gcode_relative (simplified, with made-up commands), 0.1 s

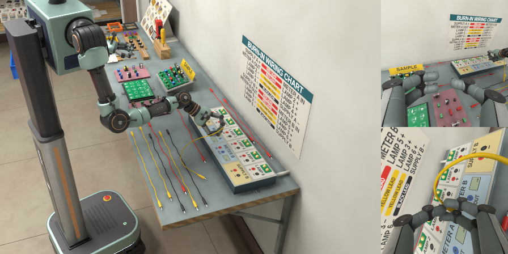R 542 -450 142, 57 -55 -62, -79 -16 -59, 0, tips 0 -6 130, 12 7 131, -12 -2 129. L 422 147 323, 77 -54 -33, -57 -82 0, 18, tips 0 18 130, 12 -17 130, -12 -17 130. Base. Camera -382 -1540 1197, 46 67 -59, 82 -57 0

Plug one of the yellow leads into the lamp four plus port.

T1 G91 G1 X17.5 Y-6.1 Z-2.7 A-3.2 B-1.8 C0.4 S0.0
T2 G91 G1 X0.0 Y0.0 Z0.0 A0.0 B0.0 C0.0 S18.5
